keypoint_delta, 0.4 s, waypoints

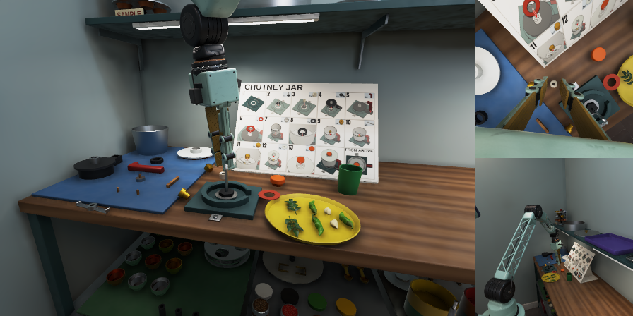R -37 211 641, 12 99 7, 52 0 -86, 34. Camera 266, 0 30 95, 100 -1 0

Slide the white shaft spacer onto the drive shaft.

R504527501
